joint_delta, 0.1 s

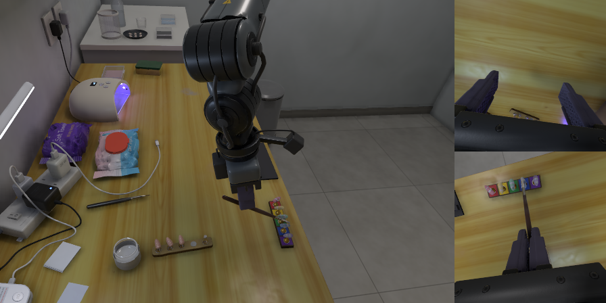R joints 74 33 -107 96 -71 -5 155, 387 -169 111, -20 1 -98, 5 100 0, 7. L joints -1 3 -14 107 3 -98 12, 434 167 116, 12 0 -99, 0 100 0, 94. Torso joints 498. Base. Camera 512 207 540, -16 -76 -63, -99 16 7

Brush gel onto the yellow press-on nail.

R502493502479499508486499 B500500500
